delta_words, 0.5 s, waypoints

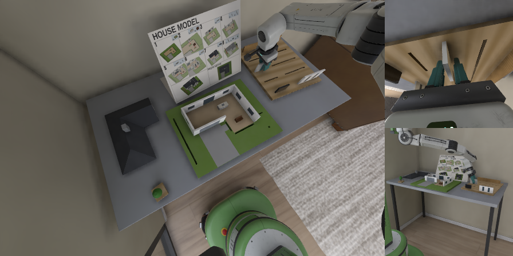R 390 525 570, 40 90 17, -39 0 92, 26. Base. Head -29 69. Camera 1348, 0 93 36, 100 0 0

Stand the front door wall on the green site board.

R down 1 away 1 tipaway 0 close 25 B500500500 E500500
